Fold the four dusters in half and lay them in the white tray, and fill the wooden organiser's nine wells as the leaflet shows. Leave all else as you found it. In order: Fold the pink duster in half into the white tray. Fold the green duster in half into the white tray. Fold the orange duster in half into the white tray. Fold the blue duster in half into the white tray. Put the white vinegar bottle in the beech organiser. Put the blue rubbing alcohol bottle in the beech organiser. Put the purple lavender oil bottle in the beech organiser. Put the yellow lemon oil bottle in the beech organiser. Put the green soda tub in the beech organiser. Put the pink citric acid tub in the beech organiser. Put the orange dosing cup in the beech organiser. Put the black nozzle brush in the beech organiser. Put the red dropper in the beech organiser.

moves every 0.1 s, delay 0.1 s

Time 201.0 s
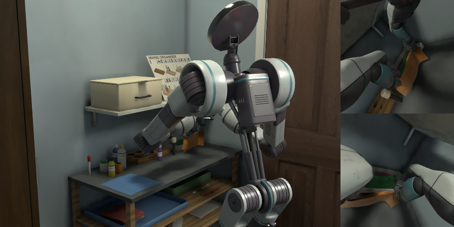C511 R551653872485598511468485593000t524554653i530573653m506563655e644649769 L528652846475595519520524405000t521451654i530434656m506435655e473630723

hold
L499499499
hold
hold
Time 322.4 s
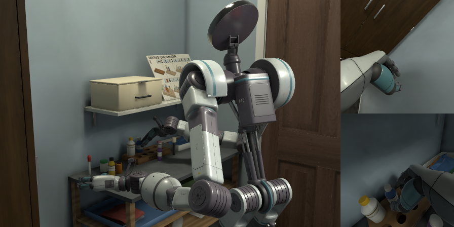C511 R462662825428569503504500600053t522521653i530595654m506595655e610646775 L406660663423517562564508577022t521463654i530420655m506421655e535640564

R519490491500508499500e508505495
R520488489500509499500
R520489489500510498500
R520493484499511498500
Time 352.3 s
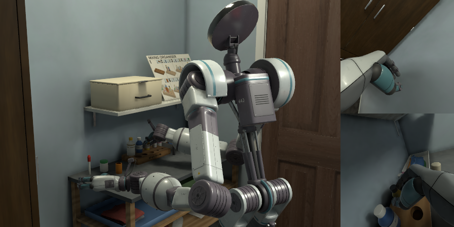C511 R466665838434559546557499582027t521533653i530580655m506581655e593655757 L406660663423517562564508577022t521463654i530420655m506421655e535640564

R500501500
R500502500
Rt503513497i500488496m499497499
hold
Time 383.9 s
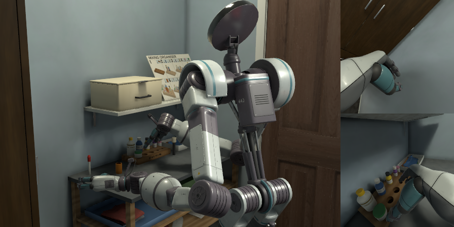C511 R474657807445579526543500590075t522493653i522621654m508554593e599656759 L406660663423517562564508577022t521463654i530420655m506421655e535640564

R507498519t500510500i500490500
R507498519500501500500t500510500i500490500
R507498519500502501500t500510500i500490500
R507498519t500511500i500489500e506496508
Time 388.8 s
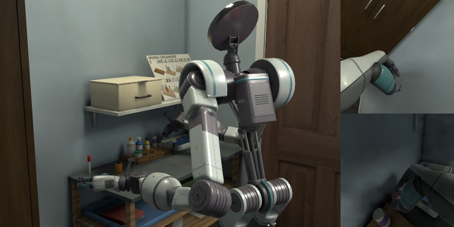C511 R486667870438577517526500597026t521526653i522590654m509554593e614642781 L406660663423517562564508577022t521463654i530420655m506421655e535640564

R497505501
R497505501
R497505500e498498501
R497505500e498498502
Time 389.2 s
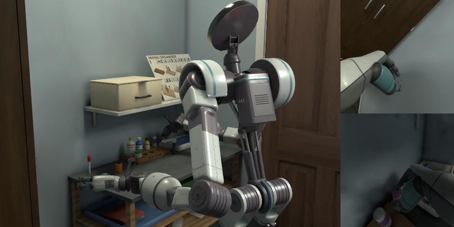C511 R485669871438577517526500597026t521526653i522590654m509554593e612642780 L406660663423517562564508577022t521463654i530420655m506421655e535640564

R498503501
R499503500
hold
hold
hold
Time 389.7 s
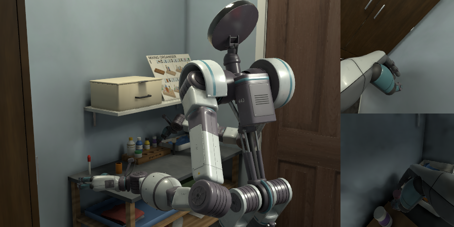C511 R484671871438577517526500597026t521526653i522590654m509554593e612641781 L406660663423517562564508577022t521463654i530420655m506421655e535640564

Rt500503500i500498500
Rt500504500i500497500
Rt500504500
Rt500503500i500497500
Rt500503500i500497500
Rt500503500i500497500
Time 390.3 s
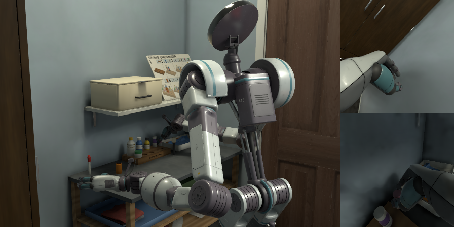C511 R484671871438577517526500597020t522530653i522587654m509554593e612641781 L406660663423517562564508577022t521463654i530420655m506421655e535640564

Ri500497500
Rt499503500i500497500
Ri500497500
Rt500503500i500497500
Rt500503500i500501500
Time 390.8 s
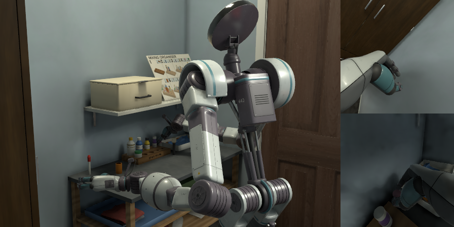C511 R484671871438577517526500597014t521534653i523583654m509554593e612641781 L406660663423517562564508577022t521463654i530420655m506421655e535640564

Rt500501500i500499500
Rt501505499i501494499m500500497
Rt501508498i502490498m500499496
Ri501491498m500500496
Rt501510498i501490498m500500496
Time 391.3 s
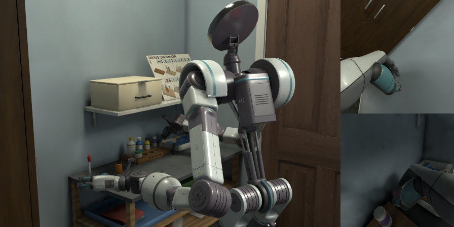C511 R484671871438577517526500597012t521536653i524581655m509554590e612641781 L406660663423517562564508577022t521463654i530420655m506421655e535640564

Rt501509498m500500496
Rm500500496
Rm500500496
hold
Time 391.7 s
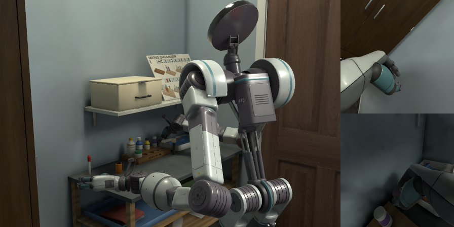C511 R484671871438577517526500597012t521536653i523581655m509554585e612641781 L406660663423517562564508577022t521463654i530420655m506421655e535640564

Rm500500496
hold
hold
R500496500m500502498
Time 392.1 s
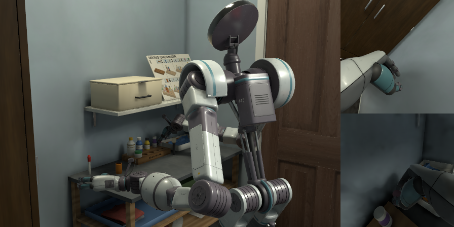C511 R484671871438577517526500597012t521536653i523581655m509554580e612641781 L406660663423517562564508577022t521463654i530420655m506421655e535640564

R501493500
R501490500
R501491500
R501491500
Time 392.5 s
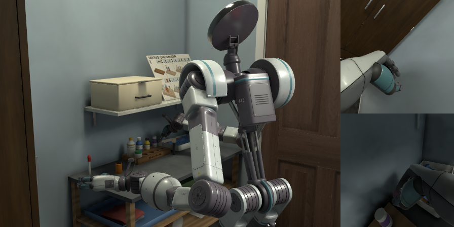C511 R485668871438577517526500597013t521536653i523581655m509556579e612641781 L406660663423517562564508577022t521463654i530420655m506421655e535640564

R501491500
R503490498500501500500
R505487497500502500500
R506487496500502499500
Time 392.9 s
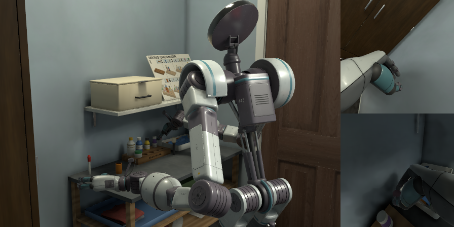C511 R485664870438576517526500597013t521536653i523581655m509556578e613640782 L406660663423517562564508577022t521463654i530420655m506421655e535640564

R506486496500503500500
R509489489500505500500e506503498
R511492481500507500500e507507494
R512493477500508500500
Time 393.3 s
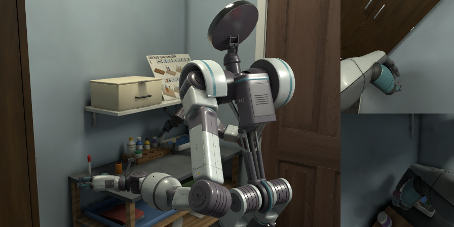C511 R488659868439577520531500595013t521536653i523581655m509556578e614641781 L406660663423517562564508577022t521463654i530420655m506421655e535640564

R510493476500508500500
R503495474500506500500
R494498472
R490500471500502499500e492506491
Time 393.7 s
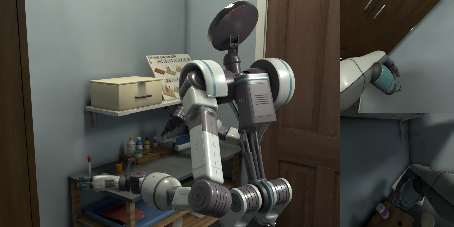C511 R492656858441576527541500591013t521536653i523581655m509556578e616646777 L406660663423517562564508577022t521463654i530420655m506421655e535640564

R489500471e491506492
R490500471500502500500e491507491
R490501470499501500500e492508490
R486499472500496500500e495504493
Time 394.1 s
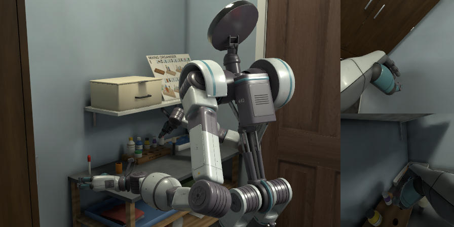C511 R488656846442577528543499590013t521536653i523581655m509556578e613649772 L406660663423517562564508577022t521463654i530420655m506421655e535640564

R483502473500491499500e500502496
R483504474500488499500e503502498
R483503474499488500500e504502498
R483503473499488500500e503502499
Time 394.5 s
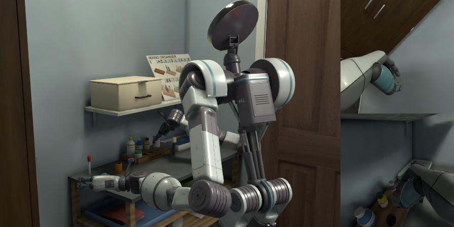C511 R482656834440577522534499594013t521536653i523581655m509556578e612650770 L406660663423517562564508577022t521463654i530420655m506421655e535640564

R483503474500488500500e502501499
R483505477500488500500e502500500
R483503482500488501500e501498502
R483504484499488501500e500498503
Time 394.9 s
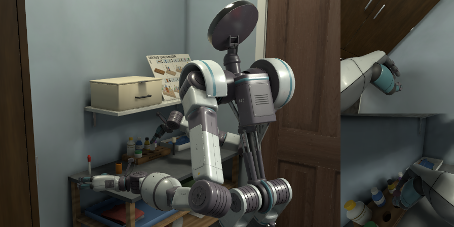C511 R474658823437577512517499599013t521536653i523581655m509556578e612651770 L406660663423517562564508577022t521463654i530420655m506421655e535640564

R483505484499489500500e499498503
R482504484500489500500e498497504
R484504486500489500500
R490503491
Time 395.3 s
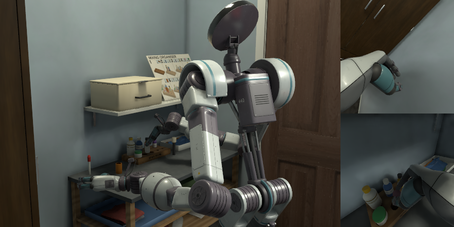C511 R467659815436577501501499600013t521536653i523581655m509556578e611649771 L406660663423517562564508577022t521463654i530420655m506421655e535640564

R497501497
R500500499
hold
hold
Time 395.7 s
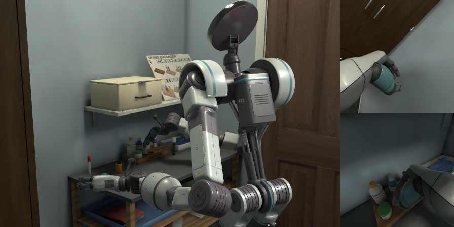C511 R464660813436577497495500600013t521536653i523581655m509556578e611649772 L406660663423517562564508577022t521463654i530420655m506421655e535640564

R500500500499499500500
R499500499498499500500
R499501500
R500502499
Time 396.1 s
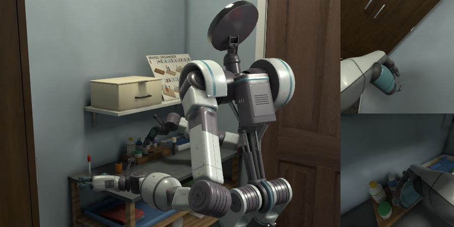C511 R464660812436577496494501600013t521536653i523581655m509556578e611649772 L406660663423517562564508577022t521463654i530420655m506421655e535640564

R500503500
R500503500
hold
R500502500
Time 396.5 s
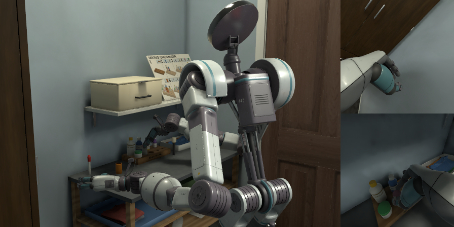C511 R464661812436577495494502600013t521536653i523581655m509556578e611649771 L406660663423517562564508577022t521463654i530420655m506421655e535640564

hold
R500502500
R500502500
hold
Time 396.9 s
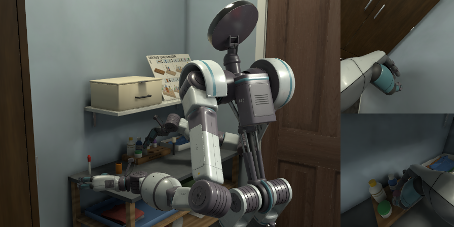C511 R464662812436577495494501600013t521536653i523581655m509556578e611649771 L406660663423517562564508577022t521463654i530420655m506421655e535640564

R500501500
R500502500
hold
R500502500
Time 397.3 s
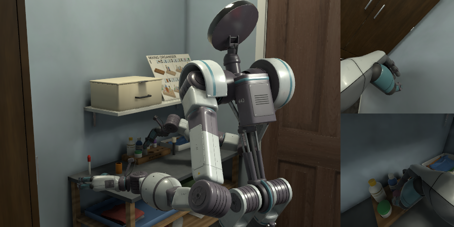C511 R464663812436577495494502600013t521536653i523581655m509556578e611650771 L406660663423517562564508577022t521463654i530420655m506421655e535640564

R500503500
R501504500
R501504500
R500504500
